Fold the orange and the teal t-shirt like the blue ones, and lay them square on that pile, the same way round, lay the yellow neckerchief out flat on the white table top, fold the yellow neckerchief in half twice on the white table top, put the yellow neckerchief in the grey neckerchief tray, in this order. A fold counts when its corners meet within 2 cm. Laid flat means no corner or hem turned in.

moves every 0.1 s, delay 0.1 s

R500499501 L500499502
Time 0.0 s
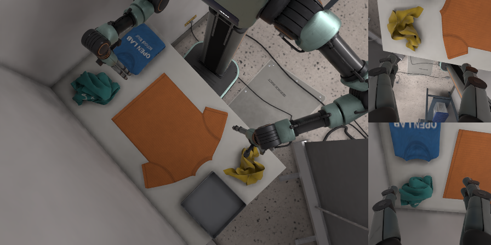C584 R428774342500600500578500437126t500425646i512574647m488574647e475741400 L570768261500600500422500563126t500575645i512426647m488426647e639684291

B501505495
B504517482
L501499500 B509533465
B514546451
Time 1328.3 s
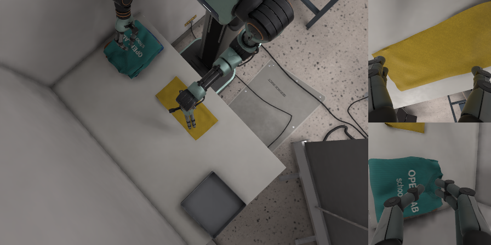C584 R440785370493589454431463438020t500481646i512518646m488518647e500745452 L506817300500600500471500596126t500594633i512406635m488406635e564749353

hold
hold
L501502502
L501505503
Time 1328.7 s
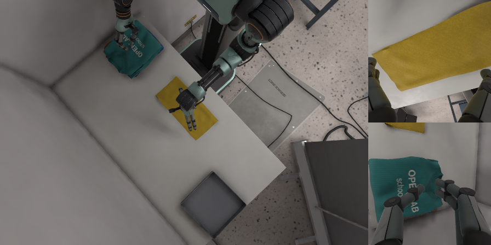C584 R440785370493589454431463438020t500481646i512518646m488518647e500745452 L506817300500600500471500596126t500602626i512400630m488399629e564749353

L502510505500501500500
L502515506499502500500
L502518507499502500500
L501518506499502500500
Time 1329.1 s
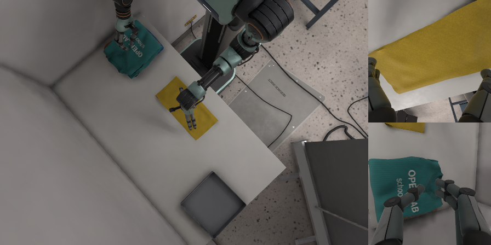C584 R440785370493589454431463438020t500481646i512518646m488518647e500745452 L507822301500600500472500596126t500602626i512400630m488399630e564749355

L501519505
L500519504
L500514502
L500508501
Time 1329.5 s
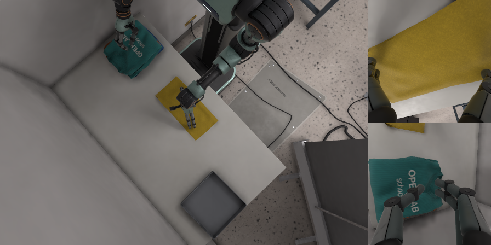C584 R440785370493589454431463438020t500481646i512518646m488518647e500745452 L507829303501600499474501597126t500602626i512400630m488399630e563749355

L500503500
hold
hold
hold
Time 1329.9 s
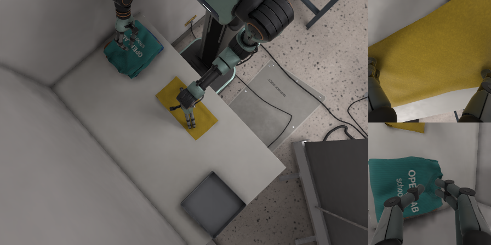C584 R440785370493589454431463438020t500481646i512518646m488518647e500745452 L507832304500600499474501597126t500602626i512400630m488399630e563749354

hold
hold
L500498500
hold
L500498501
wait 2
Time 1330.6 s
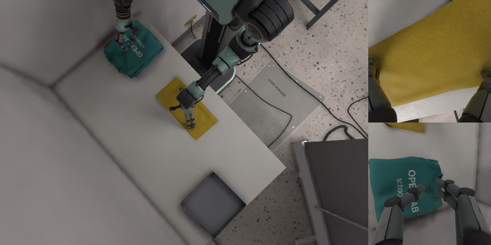C584 R440785370493589454431463438020t500481646i512518646m488518647e500745452 L506832304500600499474501597126t500602626i512400630m488399630e563749355

hold
L500500500
L500501500
L501502500
hold
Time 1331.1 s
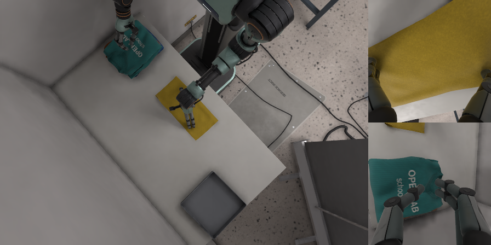C584 R440785370493589454431463438020t500481646i512518646m488518647e500745452 L506832304500600499474501597126t500602626i512400630m488399630e563749355

L501501500
L500501500
L500501500
L501501501i500498498
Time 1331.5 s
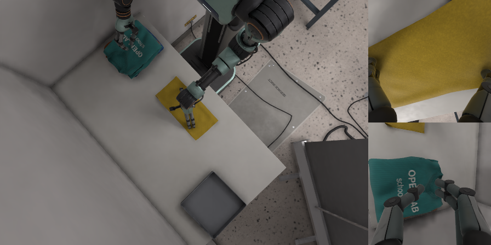C584 R440785370493589454431462438020t500481646i512518646m488518647e500745452 L506833303500600499474502597126t500602625i512400630m488399630e563749354

L501501501i500497498
hold
Li500497498m500498499
Li500499500
Li500501501m500498499
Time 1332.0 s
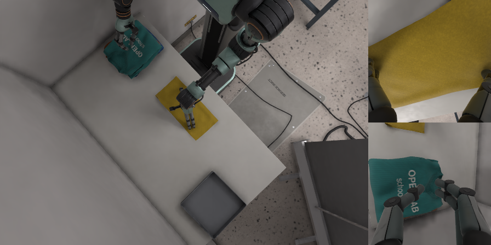C584 R440785370493589454431463438020t500481646i512518646m488518647e500745452 L506833304500600499474501597126t500603625i512396628m488398628e563749354

Lt500499500m500501500
Lm500501500
hold
hold
hold
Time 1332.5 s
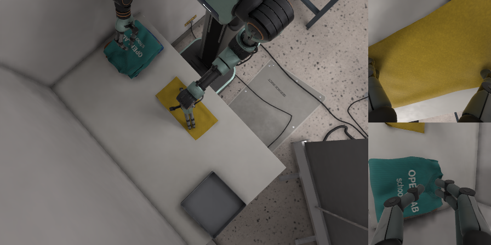C584 R440785370493589454431462438020t500481646i512518646m488518647e500745452 L506833304500600499474501597126t500601626i512397629m488399629e563749354

hold
L501501500500501500500
L501501501500504500500m500498499
L502501501500506500500t500501500
L503501501500507500500
L503500500500508500500m500501500
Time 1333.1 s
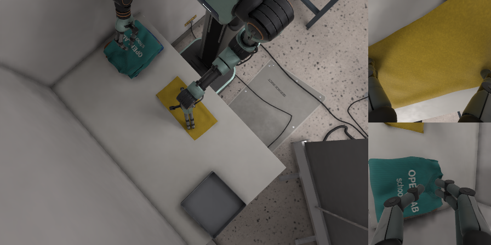C584 R440785370493589454431463438020t500481646i512518646m488518647e500745452 L507833304500600499479501598126t500602625i512397628m488396628e563749354

L503500500500508500500
L503501500500508500500i500502501
L502501501500508500500
L502501501500508500500
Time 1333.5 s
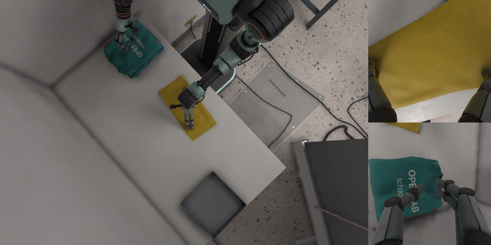C584 R440785370493589454431462438020t500481646i512518646m488518647e500745452 L508833304500600499490501599126t500603625i512397628m488399629e564749354

L502501501500507500500t500499501
L503501501500507500500
Lt500498501m500497498
Li500499499
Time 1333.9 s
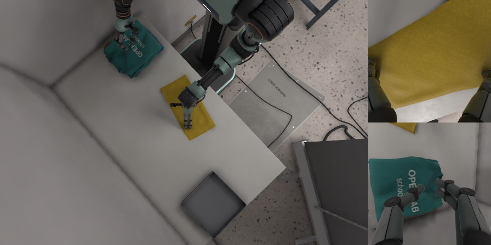C584 R440785370493589454431463438020t500481646i512518646m488518647e500745452 L508833304500600498499502600126t500603625i512399629m488399630e564749355

Lm500497498
Lm500501500
Li500498499m500501501
L501501500500501500500
L502501500500505500500i500499499
L503501500500508500500
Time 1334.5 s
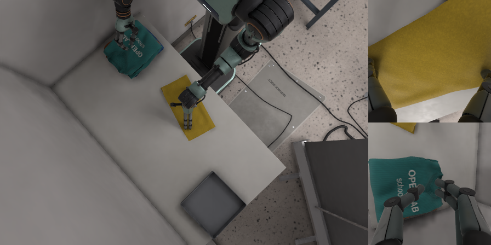C584 R440785370493589454431463438020t500481646i512518646m488518647e500745452 L508833304500600499501501600126t500602626i512397628m488397628e564749355

L504501500500509500500
L504501501499509500500i500501500
L504501501499510500500m500501501
L503501501500510500500
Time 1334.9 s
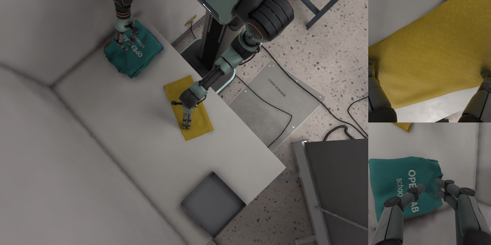C584 R440785370493589454431462438020t500481646i512518646m488518647e500745452 L509833304499600499513501599126t500602626i512398629m488397628e565749355

L503501501500510499500
L503501501500510499500i500498498
L503501501500510500500
L504502500500509500500t500500501i500497498
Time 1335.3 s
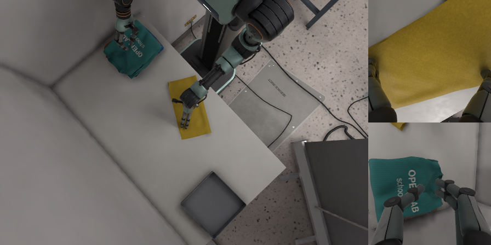C584 R440785370493589454431462438020t500481646i512518646m488518647e500745452 L510833304500600499527501596126t500602626i512399630m488398629e566749355

L504501500500509500500i500497497
L504501501500510500500
L503501501500510500500t500499501
L503501501500510500500
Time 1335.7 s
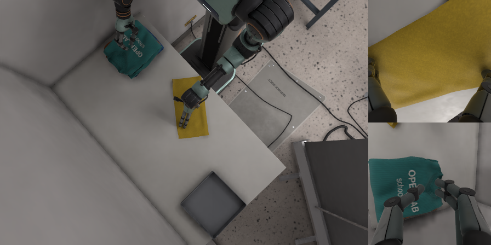C584 R440785370493589454431463438020t500481646i512518646m488518647e500745452 L511833304499600499539501592126t500603625i512399629m488397629e567749355

L503501501500510500500
L503501501500510500500i500497497
L503501501500510500500
L503501501500509500500t500498501i500496497
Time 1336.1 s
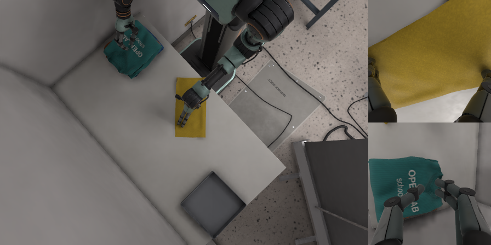C584 R440785370493589454431462438020t500481646i512518646m488518647e500745452 L512833304499600499551501586126t500603625i512399629m488397629e568749355

L503501501500509500500
L503501501500510500500
L503501500500510500500i500501501
L504501500500510500500i500502502m500501500
